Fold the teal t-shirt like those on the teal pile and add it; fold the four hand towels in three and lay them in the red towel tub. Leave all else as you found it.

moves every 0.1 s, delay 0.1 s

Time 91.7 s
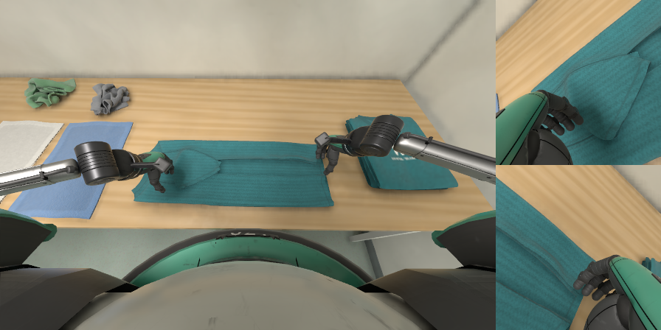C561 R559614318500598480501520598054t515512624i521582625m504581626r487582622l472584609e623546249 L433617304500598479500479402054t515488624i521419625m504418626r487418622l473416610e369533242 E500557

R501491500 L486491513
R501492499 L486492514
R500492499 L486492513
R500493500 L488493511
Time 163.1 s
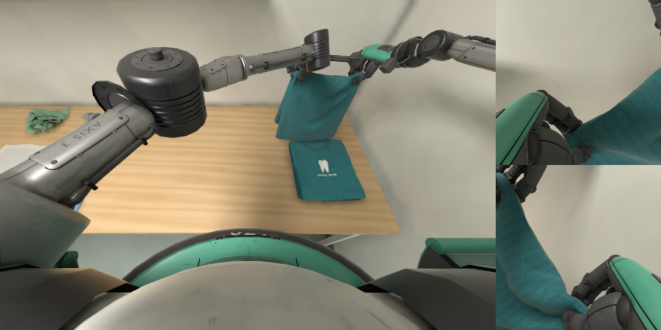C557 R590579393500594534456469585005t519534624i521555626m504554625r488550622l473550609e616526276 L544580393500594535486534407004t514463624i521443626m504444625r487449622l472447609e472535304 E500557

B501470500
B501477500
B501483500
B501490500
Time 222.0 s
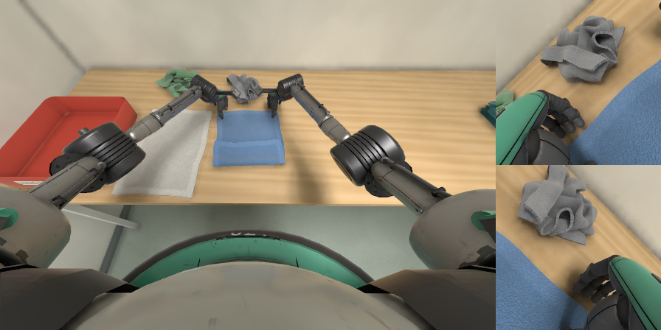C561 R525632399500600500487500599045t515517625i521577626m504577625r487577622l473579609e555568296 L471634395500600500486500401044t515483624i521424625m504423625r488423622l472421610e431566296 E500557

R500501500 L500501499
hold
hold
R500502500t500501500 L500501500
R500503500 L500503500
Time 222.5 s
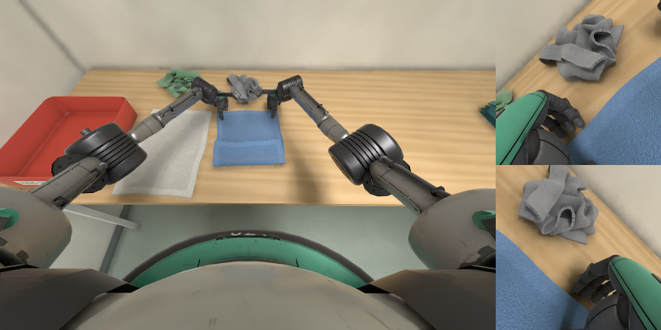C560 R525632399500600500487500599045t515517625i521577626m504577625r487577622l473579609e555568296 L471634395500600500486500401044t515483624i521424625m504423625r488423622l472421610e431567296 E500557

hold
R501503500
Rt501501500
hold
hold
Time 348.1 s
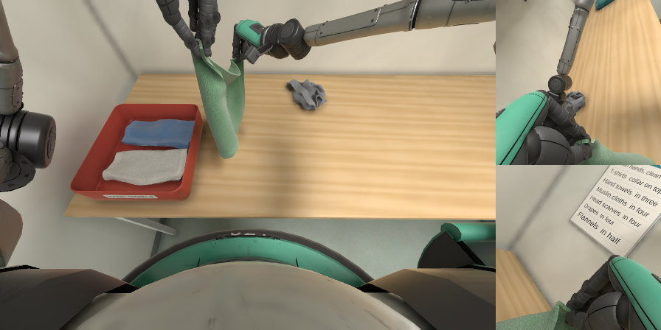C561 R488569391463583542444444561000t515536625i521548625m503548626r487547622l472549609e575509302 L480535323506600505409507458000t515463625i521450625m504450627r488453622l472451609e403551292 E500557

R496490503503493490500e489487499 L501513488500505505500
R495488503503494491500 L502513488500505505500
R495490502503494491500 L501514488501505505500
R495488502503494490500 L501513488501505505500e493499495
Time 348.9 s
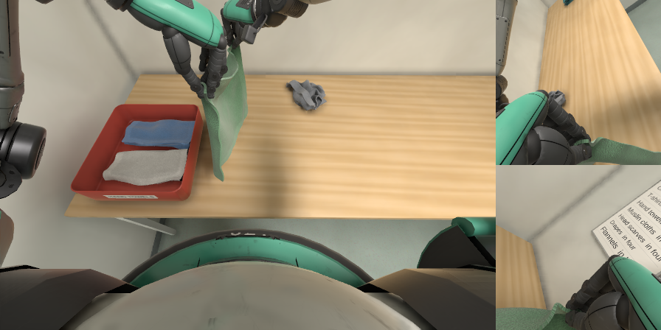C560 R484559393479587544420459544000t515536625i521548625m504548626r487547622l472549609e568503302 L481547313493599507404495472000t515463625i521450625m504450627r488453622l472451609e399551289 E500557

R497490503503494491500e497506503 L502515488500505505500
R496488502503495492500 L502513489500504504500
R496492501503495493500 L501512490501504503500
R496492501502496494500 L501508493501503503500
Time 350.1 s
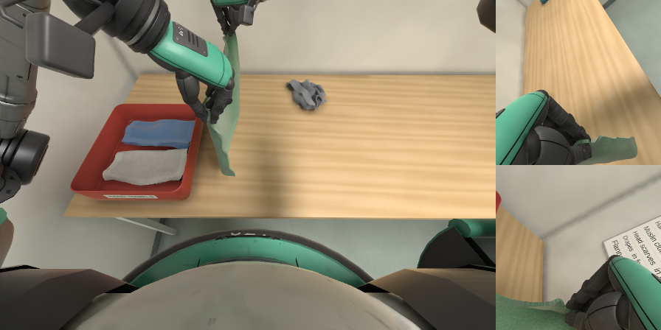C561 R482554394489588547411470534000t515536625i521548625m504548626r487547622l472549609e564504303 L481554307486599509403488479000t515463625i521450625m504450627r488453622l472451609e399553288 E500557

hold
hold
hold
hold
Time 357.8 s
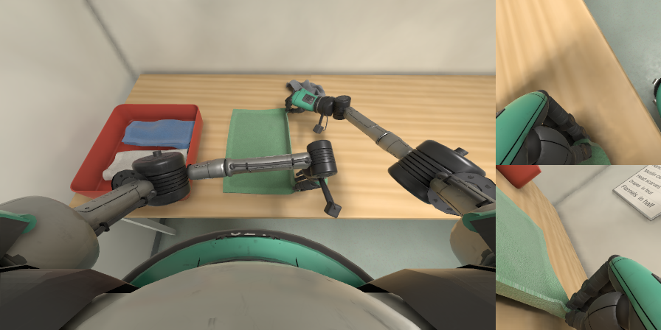C561 R542626394472582550421451536000t515536625i521547625m504548626r487547622l472549609e584569287 L541628301458590509411460480000t515463625i521450625m503450627r488453622l472451609e455576289 E500557

R509503501 L511504499500500501500
hold
R501499501 L502500500
hold
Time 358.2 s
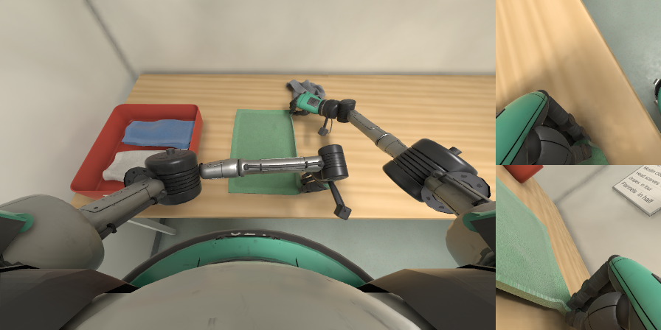C561 R547629395471582550421451536000t515536625i521548625m504548627r487547622l472549609e582569288 L545631301456589509411458480000t515463625i521450625m503450627r488453622l472451609e461575288 E500557

hold
hold
R501499501t501514496i500497499m501498498r500503500l499503501 L502499499t501485495i500506498m501504497r499496500l499497501
R503499501t500500499i501513503m500510500r499514502l498514502 L503499499t500500498i500492501m500490500r499485501l498488502
R504497500t500485500i500522502m500520501r499523501l499527501 L505498499t500515499i500480501m500482499r499475500l499475501
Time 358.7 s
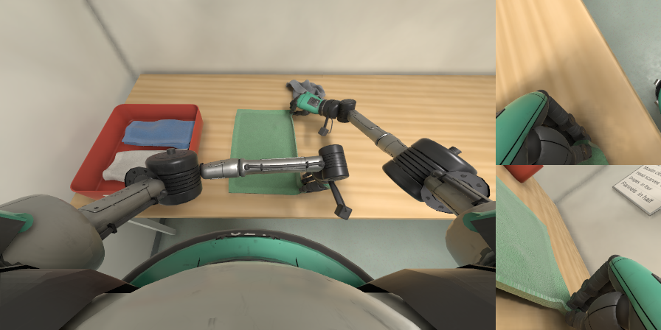C561 R547629395472582550421451536000t515536625i521548625m504550627r487549622l472550610e582569288 L546631301456589509411459480000t515463625i522450626m504449627r487451622l472450610e461575288 E500557

R505496500t500481499i500526500m500520499r499524500l500522500 L506497500t500520499i500476500m500481499r500476500l500478500
R505495500t500482500i499519498r501516499l502515498 L506495501i500480499m501487499r501485499
R504494500m500511498r501509499l502506498 L505494500t500509500i500488498m500489499r501492499l502492499
R503493499t500497500r501504499l501504499 L504493500i500495499l501495499
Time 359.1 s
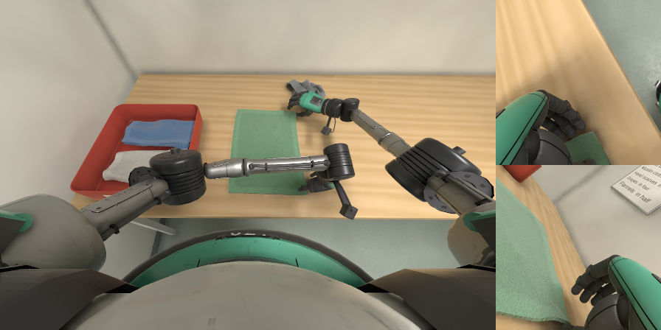C561 R550627395471582550421450536041t515518624i521576626m504572626r487575622l472576610e583568287 L548629301456589509411459480041t515482624i521425626m504428625r487425622l471425610e464574288 E500557

R503493499i500501500m500504500 L503493500m500496500
R503493499 L503493500
R502493499 L503493500e502492505
R502493499 L502493500e502490507
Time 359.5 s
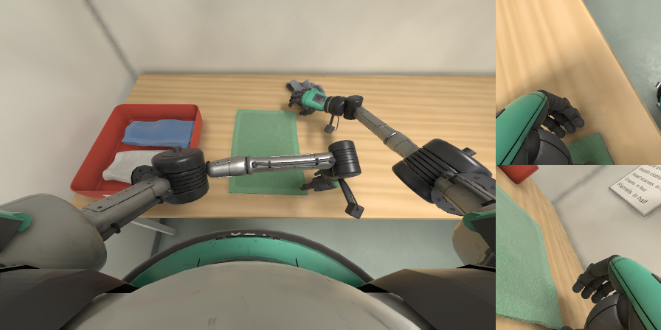C561 R551625394471582550421450536044t515517624i521577626m504576626r487577622l472578609e586568286 L550626301456589509411459480045t515483624i521423625m504423625r488423621l472421609e465572289 E500557

R502492499 L502492500e502490507
R502492499 L502493499
R502493499 L502493499
R502494499 L502494500
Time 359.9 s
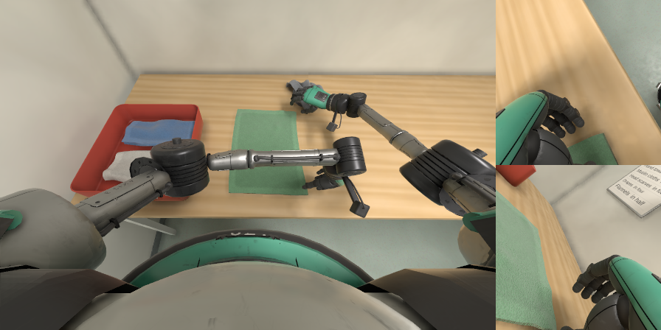C561 R552622394472582550421451536044t515517624i521577626m504576626r487577622l472578609e588567285 L550624301456589509411459480045t515483624i521423625m504423625r488423621l472421609e466569291 E500557

R501495499 L501495500
hold
L500499500
hold
hold
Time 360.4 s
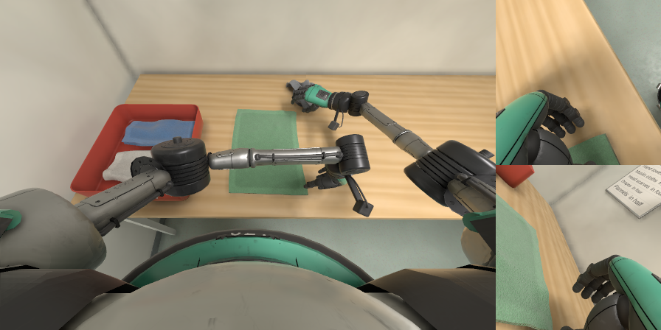C561 R552620394471582550421451536044t515517624i521577626m504576626r487577622l472578609e590566285 L551622301456589509411459480045t515483624i521423625m504423625r488423621l472421609e466569291 E500557

R501497497499501500500 L497498500500499499500
R503494493498502500500 L494495501500497498500
R505490486496504500500e526490486 L489490503501494496500
R505486480493506500500 L484487503502492494500e476498509
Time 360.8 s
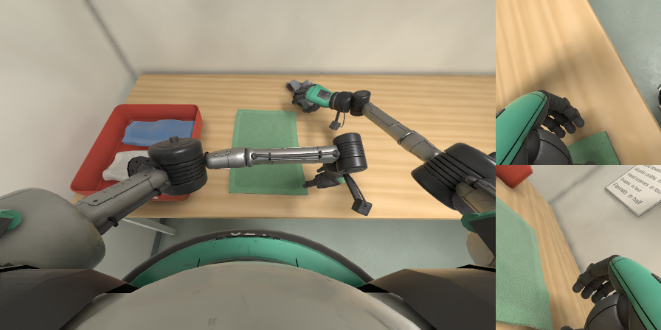C561 R553619392473583549422451539044t515517624i521577626m504576626r487577622l472578609e593566283 L550621301458590508411461477045t515483624i521423625m504423625r488423621l472421609e465569291 E500557

R505484473491508500500 L479485504503490493500e469498510
R504484469490509499500 L476484504503488492500
R503486466490509499500 L474486504503487491500
R502486466490510500500 L473487503502488491500
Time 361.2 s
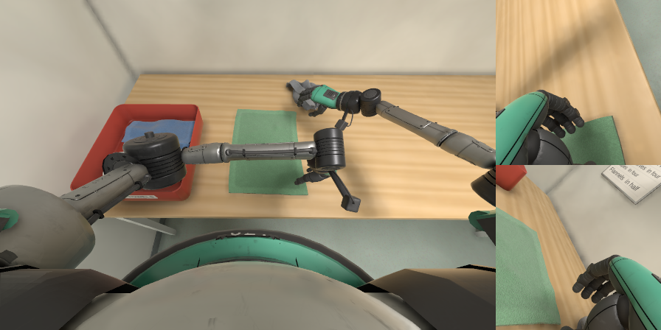C561 R555613380479589540427459554044t515517624i521577626m504576626r487577622l472578609e607557274 L541615303467594506412472462045t515483624i521423625m504423625r488423621l472421609e453569295 E500557

R501489465489510500500 L472490503502488492500
R500491464489509500500 L473492503503488492500
R499494462489509500500 L472495502503488492500
R499496461489509500500e512475483 L472496501503487492500
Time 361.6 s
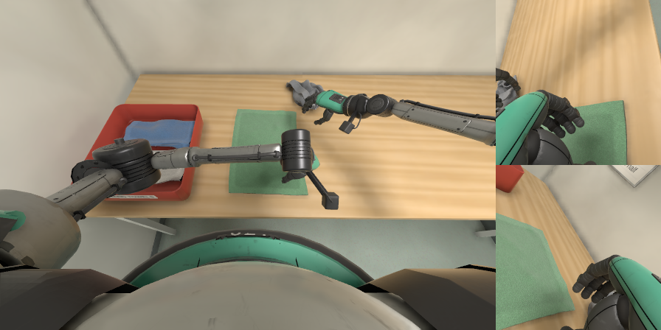C561 R556610364485594530435468569044t515517624i521577626m504576626r487577622l472578609e617541268 L530611304479598505417485446045t515483624i521423625m504423625r488423621l472421609e438572293 E500557

R498498463490510500500e510486481 L473498501502487493500
R497500465491511500500 L475500501501486495500
R497502466493511499500 L476502500500485496500
R496504467494510498500 L477503500500485497500e481503491
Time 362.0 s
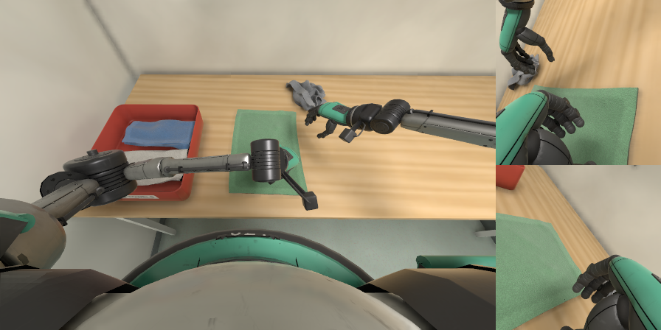C560 R556609347490598518447479582044t515517624i521577626m504576626r487577622l472578609e622535257 L518611304488599504431495428045t515483624i521423625m504423625r488423621l472421609e422576287 E500557

R494505467494510498500 L476504500500485497500
R492505466495511498500 L476506500500485497500
R490506465495511498500 L476507500500485497500
R489508465495510499500 L475508500500485498500
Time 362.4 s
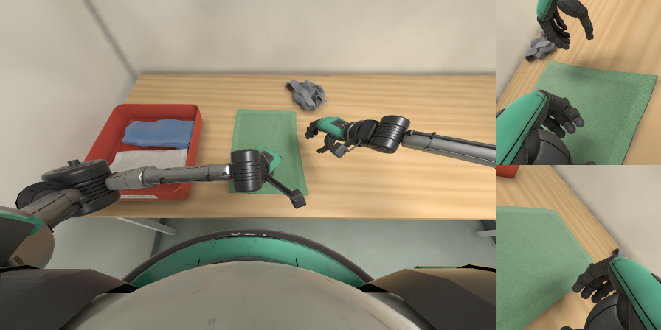C561 R553611334494599513459485590044t515517624i521577626m504576626r487577622l472578609e624535252 L510613304492600502446497416045t515483624i521423625m504423625r488423621l472421609e416577283 E500557

R489510464495510499500 L474509500500485498500
R488512464494510498500 L475511500500485497500
R487513463494511498500 L475512500500485497500
R486513463495510498500 L475513500500486497500
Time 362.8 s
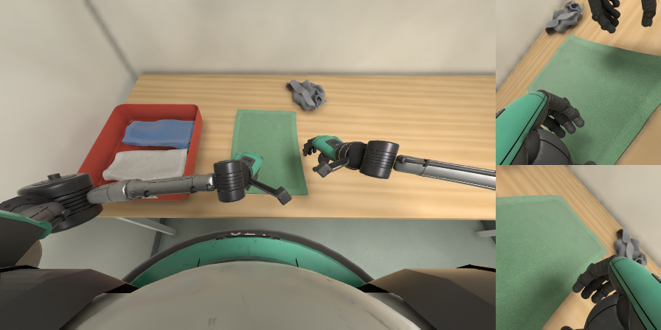C561 R549615319498600507472493596044t515517624i521577626m504576626r487577622l472578609e624537250 L499617304496600500465499406045t515483624i521423625m504423625r488423621l472421609e408578276 E500557

R486512467496509499500 L476512500500487498500e484498486
R488511472496507499500 L480511499500489498500e486497489
R492509480497505499500e496506510 L487508499500492499500
R495506488498503499500 L492505500500495499500
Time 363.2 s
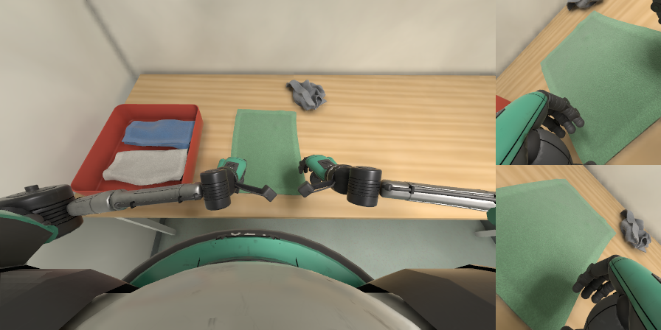C561 R544620306500600501485499599044t515517624i521577626m504576626r487577622l472578609e623541252 L490622304499600500483500402045t515483624i521423625m504424625r488423621l472421609e401578270 E500557

R498503495 L496503500
hold
hold
hold
R500501500 L500501500
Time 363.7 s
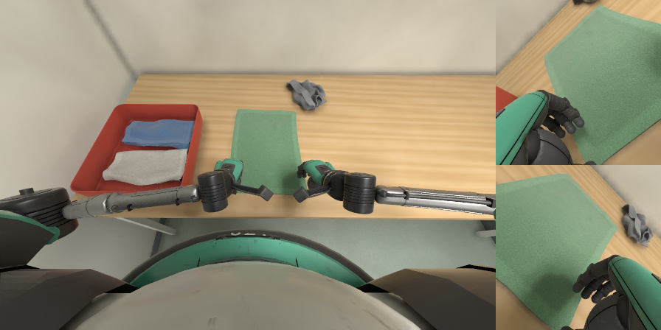C561 R543622304500600500486500599044t515517624i521577626m504576626r487577622l472578609e622542254 L489623304500600500485500401045t515483624i521423625m504423625r488423621l472421609e400577268 E500557

R500503500 L500504501
R499507499 L500508501
R499511499 L500511501
R499514499 L500515501
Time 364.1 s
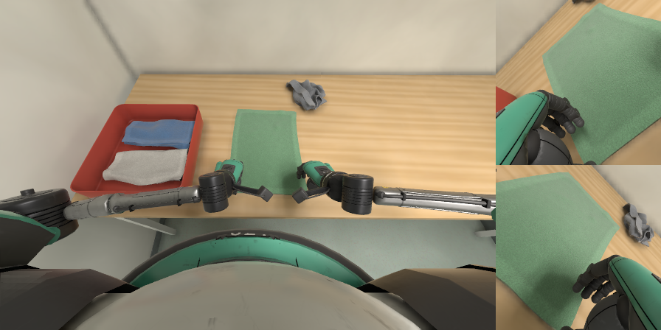C561 R543624303501600500486500599044t515517624i521577626m504576626r487577622l472578609e622543255 L489626304500600500485500401045t515483624i521423625m504423625r488423621l472421609e400578268 E500557

R499515500 L499516501
R499514499 L499515501
R499512499 L499513501
R499509499 L500510500
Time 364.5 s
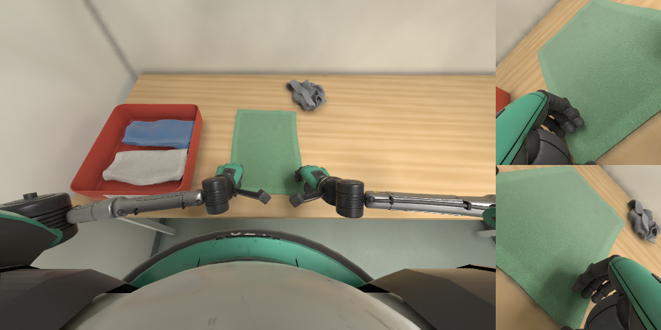C561 R542630303500600500486500599044t515517624i521577626m504576626r487577622l472578609e621545256 L488631305500600500485500401045t515483624i521423625m504423625r488423621l472421609e400579266 E500557

R500506500 L500506500
hold
R500500500 L500501500
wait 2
R500501500 L500502500
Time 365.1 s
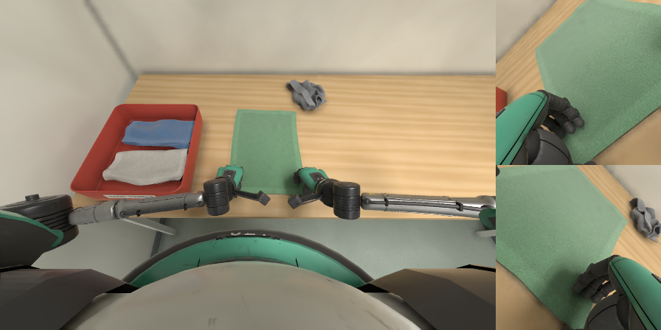C561 R542632303500600500486500599044t515517624i521577626m504576626r487577622l472578609e620546257 L488634305500600500485500401044t515483624i521423625m504424625r488423621l472421609e400580266 E500557

R500502500 L500503500i500501500
R500502500
hold
Li499500501
hold
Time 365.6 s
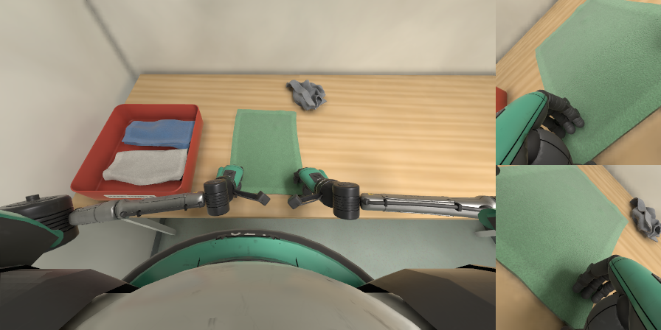C561 R542632303500600500486500599044t515517624i521577626m504576625r487577622l472578609e620547257 L489634305500600501485501401044t515483624i521424626m504424625r488423621l472421609e400580266 E500557

Rt500504500i500496500m500497500r500497500l500498500 Lt500497500i500502500m500502500r500503500l501503500
R500501501t500506500i500494500m500495500r500495500l500496500 L500502501t500494500i500506500m500505500r500505500l501505500
R499500503m500495500r500495500 L500502502l500505500
R499500503t500505500i500494500m500495500r500495500l500496500 L500502503t500495500i500506500m500505500r500505500l500504500
R500500503t500504500i500494500m500495500r500495500l500495500 L500502502t500496500i500507500m500505500r500505500l500505500
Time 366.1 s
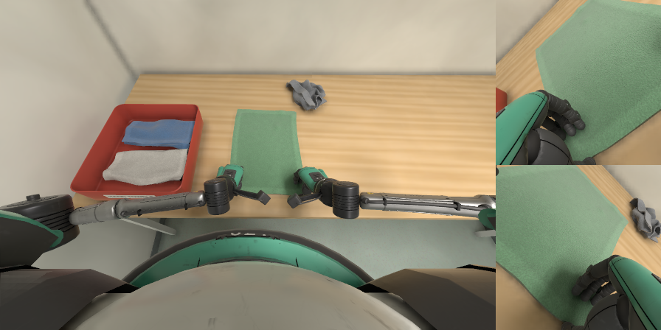C561 R542632304500600500486500599033t515523624i521571626m504571625r487572622l472574609e620547258 L489634306500600501485501401034t515478625i521429626m504429625r488428621l472427609e400580266 E500557

R500500503t500504500i500494500m500495500r500495500l500495500 L500502502t500495500i500507500l500505500
R500501504t500504500i500493500m500495500r500495500l501495500 L500502502t500495500i500507500m500504501r500505500l500505500
R499501504t500505500i500493500m500495500r500495500l501494500 L500502503t500495499i500508499m500504500r500505500l500505500
R499500503t500505500i500493500m500495500r500495500l500495500 L500502503t500495500i500508499m500505500l500505500
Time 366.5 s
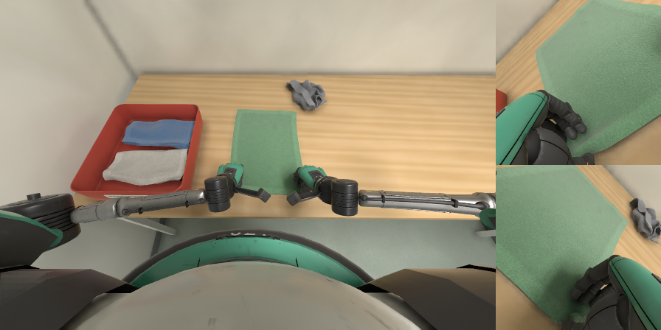C561 R542632306500600500486500599022t515527625i521564626m504565625r487565622l473568609e620547259 L489634307500600501485501401022t515472624i521435626m504435625r488434621l472433609e401580267 E500557

R500500503t500505500i500492499m500495500r500495500l500495500 L500502503t500496500i500507499m500505500r500505500l500505500
R500501503t500505500i500492499m500495500r500495500l500494500 L500502503t500497500i500506500m500504500r500505500l500505500
R499501503t500506500i500492499m500495500r500495500l500494500 L500502502t500496500i500505500m500504500r500505500l500505500
R499500503t500507500i500493500m500495500r500495500l500494500 L500502502t500495500i500505500m500504500r500505500l500506500
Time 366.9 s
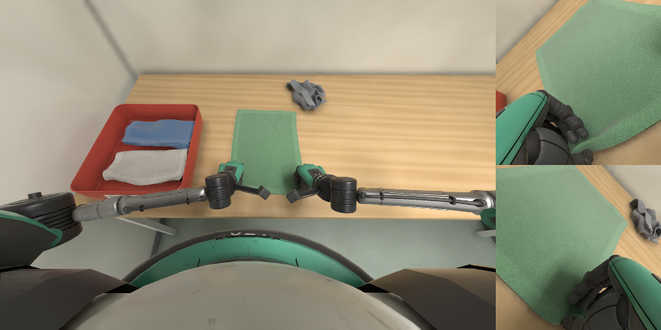C561 R542632307500600500486500599013t515530625i521557626m504560625r487560622l472561610e619547259 L489634309500600500485500401013t515468624i521441626m504440625r488439621l472439609e401580267 E500557

R500501503t500508499i500493499m500495499r500495500l500494500 L500502503i500506500m500504501r500505500l500506500e501498504
R500501503t500508499i500492498m500494500r500494500l500494500 L500502503t500495500i500506500m500504501r500505500l500506500
R500501503t500508499m500495500r500494500l500494500 L500502503t500494499i500507499m500505500r500505500l500506500
R500501503m500495500r500494500l500494500 L500502503t500492499i500507498m500506500r500505500l501506500
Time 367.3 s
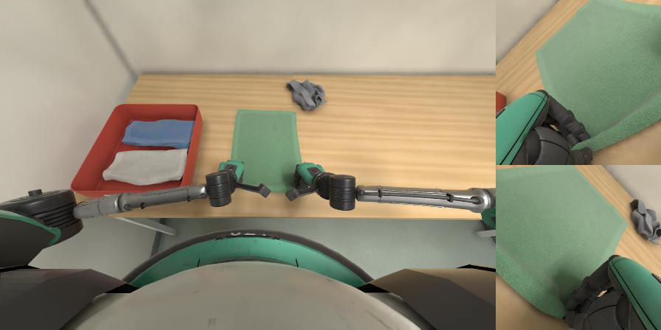C560 R541632308500600500486500599000t514537625i521548625m504553626r487552622l472553610e619547260 L489634310500600500485500401005t515467625i521448626m504445626r488446622l472447610e401579268 E500557

Rt501508500m500494500r500495500 Lt500496499m500506500r500505500
Rt501509499m500494499 Lm500506500r500505500
R501501501t501507498i500501500m500498498 Lt500490498m500502499
Rt501511496i500497499m501496498 Lt501485496i499506498m500503498
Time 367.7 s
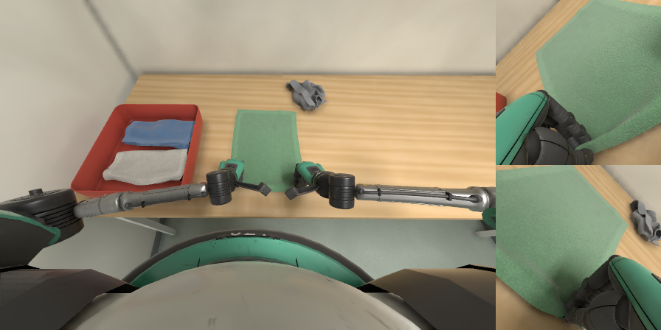C560 R541632309500600500486500599000t514538626i521549625m503551627r487547622l472549610e619547260 L489634311500600500485500401004t515468626i521450626m504448627r487452622l473451609e402579269 E500557

Rt502515495i499494498m501495498 Lt501481494i499508497m500503497
Rt502516494i499493497m501494497
hold
hold
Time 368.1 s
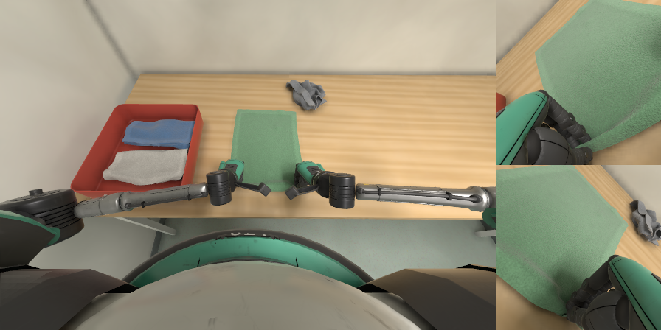C560 R541632309500600500486500599000t515541625i521549625m504552626r487547622l472549610e619547260 L489634310500600500485500401002t515466625i521450626m503448625r487453622l473451609e402579269 E500557

R500499501 L499500502
R500496503 L499497503
R500492505 L499492505
R500488506 L500488505
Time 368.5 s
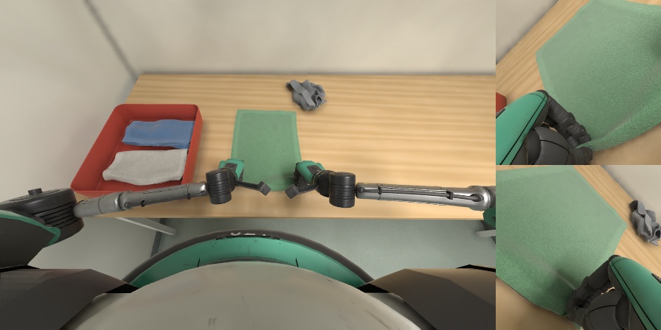C561 R541631310501600500486500599000t514541625i521549625m504552626r487547622l472549610e619547260 L489633311500600500485500401002t515466625i521449626m503448625r487453622l473451609e401579269 E500557

R500486506 L500486505
R500487505 L501487505
R500490504 L500490505
R500492503 L500492504
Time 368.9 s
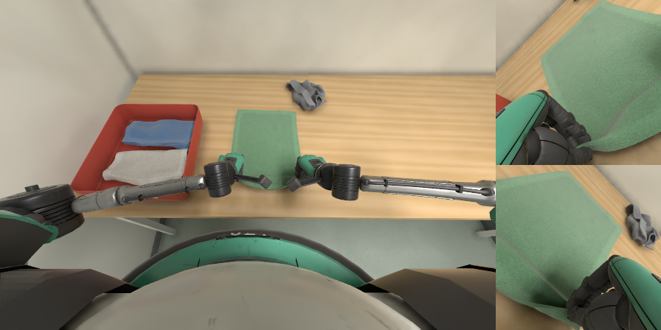C561 R541626312500600500486500599000t514541625i521549625m504552626r487547622l472549610e620545260 L489628313500600500485500401002t515466625i521449626m503448625r487453622l473451609e402578270 E500557

R500496502
hold
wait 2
R500499500 L500499500
R500497500498500500500 L500497500499500500500
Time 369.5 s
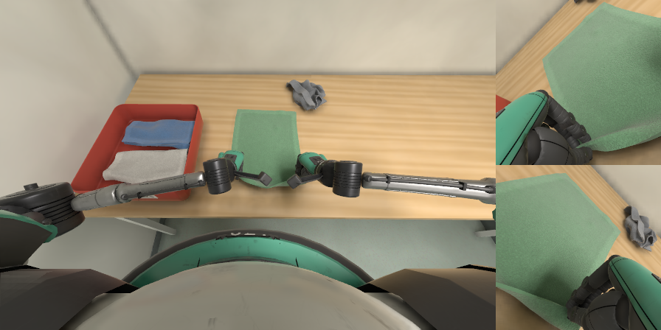C561 R541625312501600500486500599000t514541625i521549625m504552626r487547622l472549610e620544260 L489627314500600500485500401002t515466625i521449626m503448625r487453622l473451609e402577271 E500557

R500494502497501500500 L500494502498500500500
R500489507495501500500 L500489506495500500500
R500486512493500500500 L500485511492500500500
R500485519492500500500 L500485518491500500500
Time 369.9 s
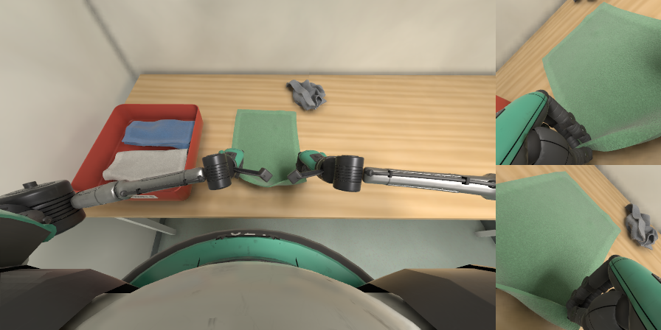C561 R541621314500600494487506599000t514541625i521549625m504552626r487547622l472549610e620543261 L489623315500600495485495401002t515466625i521449626m503448625r487453622l473451609e402576274 E500557

R500487524491500500500e494491517 L500487524491500500500e507491517
R500490527491500500500 L500490527492500500500e508491518
R501494528492500500500 L500493528493500500500
R501498528493500500500 L500496528493500500500
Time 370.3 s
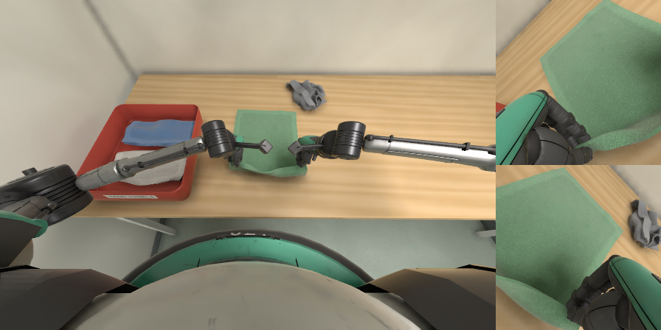C561 R542617322501599483487517598000t514541625i521549625m504552626r487547622l472549610e618540267 L489619323500599484486484402002t515466625i521450626m503448625r487453622l473451609e405573279 E500557

R500499528494500500500 L500498528493500500500
R500502528494500500500 L500502528494500500500
R501504528494500500500 L500504527494500500500m501503499
R501507528494500500500 L500507527494500499500
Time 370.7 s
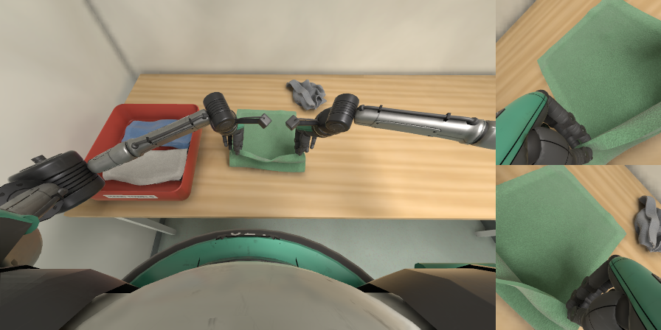C561 R542617333501596473487526596000t514542625i521549625m504552626r487547622l472549610e613541275 L489618335499597474486474404002t515466625i521450626m503449625r487453622l473451609e410571285 E500557

R501509527494500500500e484500520 L500509527493500499500
R501513525493500500500e482503520 L499512525493500500500
R501515523492501500500e481506518 L500514523493500500500
R500517517492500500500 L500516518493500500500
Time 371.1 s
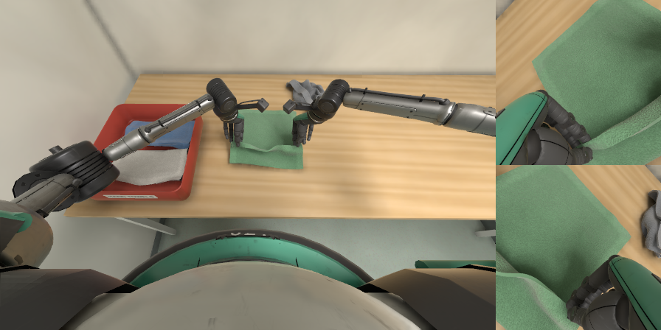C561 R542620344501593464487536592000t514542625i521549625m504552626r487547622l472549610e606542283 L489622346500593464485464408002t515466625i521450626m504449625r487453622l473451609e417570289 E500557

R500516513493500500500 L500516513493500500500
R500513507495500500500 L500513507495499500500
R501508503497500500500 L500509503496499500500
R501504500499500500500
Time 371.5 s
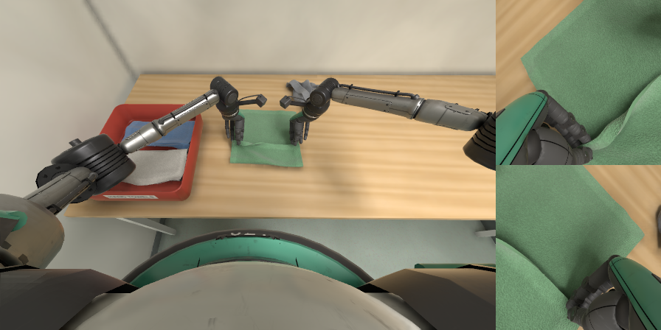C561 R542627350500588453487546588000t514542625i521550625m504552626r487547622l472549610e598546289 L490629351500589454486454412002t515466625i521450626m504449625r487453622l473451609e425570292 E500557

hold
hold
hold
R500499500502500500500t502513496m500494498 L500500500502500500500t501483495
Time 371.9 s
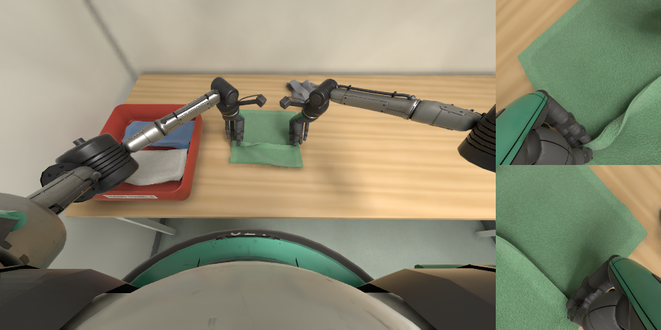C561 R543628350500588453487547587000t514542625i521550625m504552626r487547622l472549610e598546289 L490630351500588453486454413002t515466625i521450626m504449625r487453622l473451609e425570293 E500557

R499499500505500500500t502505498i500501500m500501499r499507501l499506501 L500499500505500500500t500491497i499500500m500496500r499493501l498494501
R500498500508500500500t501488500i500513502m500511500r499520502l498518501 L499498500508500500500t500505499i500486502m500488500r499483501l497485501
R500498499509500500500t501480500i501525500m500522499r498529501l499525500 L499498499510500500500t500516499i500476500m500478501r499474501l499473500
R500497499510500500500t500476500i500522500r501520500l502523499 L500497499511500500500t500519500i500477499m500482500r500481500l501478499
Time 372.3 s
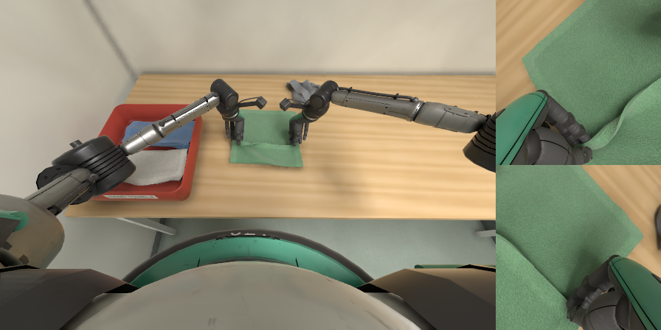C561 R542628350500591459487541590000t515541624i521553626m504554626r486555623l471556611e600546288 L489629352500591459486459410005t515465625i521446627m504444625r487446622l471445610e423571291 E500557

R500497498511500500500t500484500i500515499m500513499r502508498 L500497498511500500500t500513500i500483499m500486500r501491499
R500496498511500500500m500507500r502504498 L500496498510500500500i500494499m500494500r501494499l502494499
R500496498510500500500 L500496498510500500500
R500495498509500500500m500502500 L500495498509500500500e490499496
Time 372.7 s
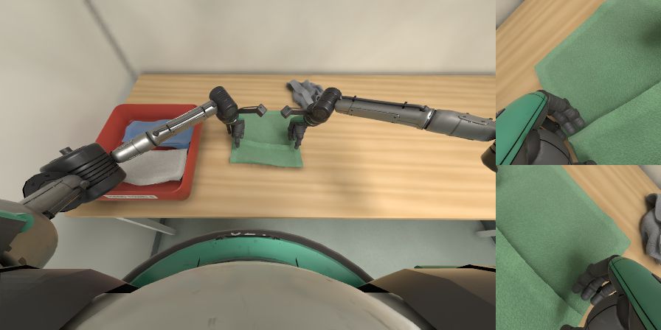C561 R542627350500596473487527595042t515518625i521576626m504575625r488574622l473578610e604545284 L489628352500596473486474405044t515482625i521422626m504424625r487427622l472423609e418572288 E500557

R500495498508500500500 L500496497508500500500i500501500
R500495498508500500500 L500495498508500500500
R500495498507500500500 L500496498507500500500
R500495497506500500500 L500495498506500500500
